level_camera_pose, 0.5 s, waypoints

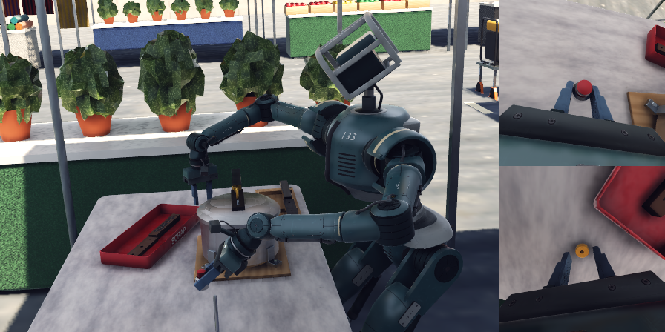R -200 759 2076, 1 100 1, -88 1 -47, 40. L -151 713 1386, -74 67 7, 9 0 100, 31. Base. Camera 793, -1 30 96, 100 5 0
R450690769501600501412501453040 L462678596426567507509500600031 B500500500

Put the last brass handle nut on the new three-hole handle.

R450694769501600500420501441040 L462678596426567507509500600000
